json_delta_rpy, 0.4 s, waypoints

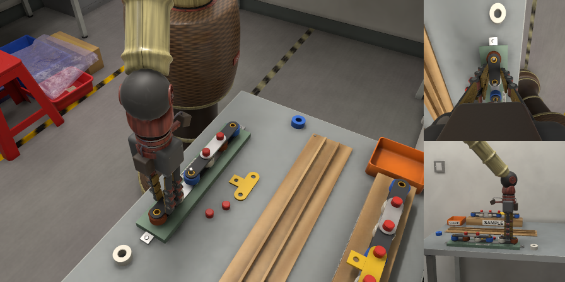R 261 -648 847, 0 0 -100, -98 19 0, 29. Base. Camera 531 -1027 1481, -27 64 -72, 93 37 -1

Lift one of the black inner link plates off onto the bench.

{"arm": {"position": {"x": 0.0, "y": 0.0, "z": 8.0}, "rotation": {"roll": -0.1, "pitch": -0.3, "yaw": -0.3}, "grip": 0.14}}
